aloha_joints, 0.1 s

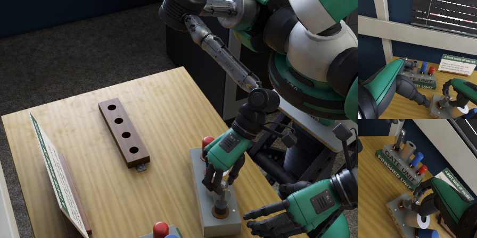R joints 123 7 -102 104 74 -81 98, 447 105 158, 2 -2 -100, 100 1 2, 22, tips 15 28 124, 23 65 125, 6 66 125, -10 43 56, -22 42 51. L joints 25 41 22 128 72 -87 49, 465 255 260, 20 -71 -68, -98 -18 -10, 96, tips 15 12 123, 21 -106 124, 4 -106 125, -13 -107 122, -28 -104 102. Torso joints 233. Base. Camera 974 650 1080, -43 -58 -69, -81 59 0
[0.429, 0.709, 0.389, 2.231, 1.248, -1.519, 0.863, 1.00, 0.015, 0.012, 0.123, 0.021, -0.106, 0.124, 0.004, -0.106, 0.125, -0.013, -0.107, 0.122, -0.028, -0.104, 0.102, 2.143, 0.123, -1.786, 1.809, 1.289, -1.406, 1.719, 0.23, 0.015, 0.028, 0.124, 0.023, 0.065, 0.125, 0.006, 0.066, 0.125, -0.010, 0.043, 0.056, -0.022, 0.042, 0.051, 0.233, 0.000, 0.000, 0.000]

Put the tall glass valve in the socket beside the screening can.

[0.431, 0.710, 0.388, 2.229, 1.248, -1.518, 0.863, 1.00, 0.015, 0.012, 0.123, 0.021, -0.106, 0.124, 0.004, -0.106, 0.125, -0.013, -0.107, 0.122, -0.028, -0.104, 0.102, 2.135, 0.120, -1.795, 1.812, 1.278, -1.400, 1.728, 0.07, 0.015, 0.045, 0.119, 0.022, 0.058, 0.123, 0.006, 0.056, 0.121, -0.011, 0.043, 0.056, -0.021, 0.041, 0.051, 0.233, 0.000, 0.000, 0.000]
